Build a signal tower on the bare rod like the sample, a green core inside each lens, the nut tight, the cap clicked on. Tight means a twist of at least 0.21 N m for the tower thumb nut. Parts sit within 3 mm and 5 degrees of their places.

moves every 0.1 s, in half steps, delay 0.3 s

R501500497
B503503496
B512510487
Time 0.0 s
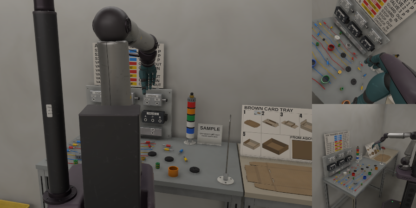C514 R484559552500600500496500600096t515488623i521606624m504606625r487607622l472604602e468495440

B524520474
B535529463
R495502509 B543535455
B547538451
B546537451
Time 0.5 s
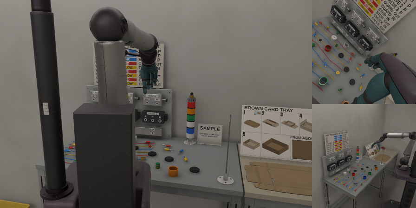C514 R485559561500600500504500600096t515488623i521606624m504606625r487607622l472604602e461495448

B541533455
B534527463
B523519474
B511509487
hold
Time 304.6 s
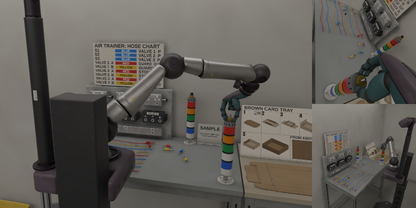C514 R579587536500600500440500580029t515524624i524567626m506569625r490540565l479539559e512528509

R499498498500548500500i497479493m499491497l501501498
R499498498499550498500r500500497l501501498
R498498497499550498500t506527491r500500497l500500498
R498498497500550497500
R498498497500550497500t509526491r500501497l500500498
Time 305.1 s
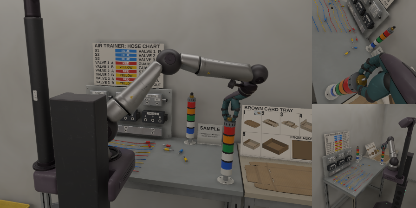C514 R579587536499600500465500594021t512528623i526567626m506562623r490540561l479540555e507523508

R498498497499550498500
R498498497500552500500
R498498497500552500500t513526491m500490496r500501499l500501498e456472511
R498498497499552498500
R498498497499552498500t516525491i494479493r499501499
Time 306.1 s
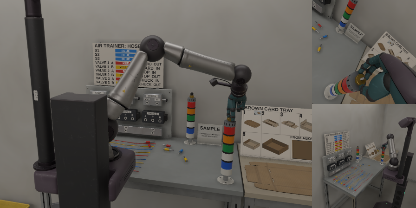C514 R581587535500600501529500596016t509531623i526567626m506558622r490542556l478541551e491511510

Rt520523491i494476491m500495497
Rt521523490i495479492
hold
hold
Rt511512497i497488497m500497499
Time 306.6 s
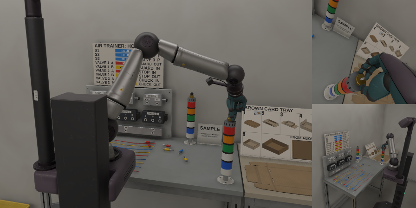C514 R581587535500600501543499590016t507532622i525568626m506559622r490543556l478541551e487509511

Rt500499500i500499500m500499500
R492498503t500497500i500502500m500502500
R493498505t501495500i500504500m500504500
Rt504491501i500507499m500509500r500499502l500499501
R495500503t507491502i499504499m500511502r500497503l500498505
Rt509492502i499501499m500510502r500498506
Rt506497501i499499500m500504502r500499504
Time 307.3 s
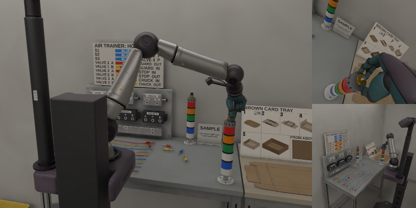C514 R580587536500600501544499590027t507527622i525572626m506564623r490542556l478541551e487509511

Rt502500501r500500503
Ri499499500r500500502l501500502
Rt500501500r500500502
Rr500500502
Rr500500502l500500502
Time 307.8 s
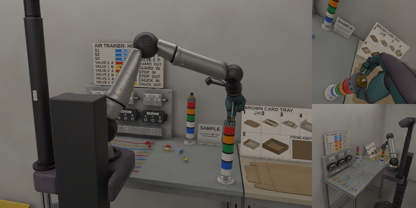C514 R580587536500600501544500590037t515521625i524573625m506572625r490540563l479539557e487509511

Rr500500502
R499498498r500500502l500500502
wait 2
R499498498500488500500
R498498497500472500500
R498500497500444500500
R497500500500420500500
R497500500500400500500e584554490
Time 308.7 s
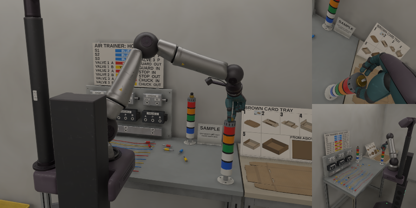C514 R580587536500600500536500593036t515521624i524573625m506572625r490540566l478539560e489510511

R496498498500394500500
R496498498500402500500
R495498496501418502500
R498498497501446502500
hold
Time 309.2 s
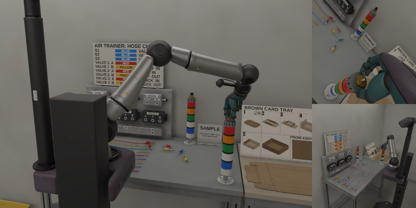C514 R580587536500600499473501596036t515521624i524573625m506572625r490540566l478539560e503519509

hold
R496498498
hold
hold
hold
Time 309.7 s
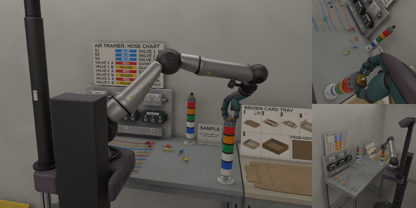C514 R580587536499600500456500590036t515521624i524573625m506572625r490540566l478539560e509524508

R494498499t500504500i500495500m501495500
hold
Rt500504500i500495500m500498500
Rt500504500i500495500m500501499
Rt500499500i500495500
Rt501500500i500499500m500499500
Rt501511497i499495498m500493498r500500499l501500499
R497498500500502500500t502523493i498489496m500488496r500500497l501500497
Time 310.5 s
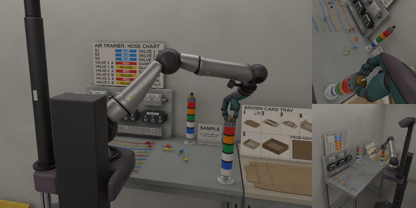C514 R579587536499600500457500590030t514524624i524567626m506571625r490540566l478539560e508523508

R498498497500514500500t503530490i498486495m499485495
R498498497502530499500i498485495r500500497
R496498501502542499500t504528490i499487496m499490497r500500497l501500498
R496498501502548499500l501500498
R496498501500550500500i498487496m500489496r500500497l500500498e458468510
R497498500500552500500r500500497l500500498
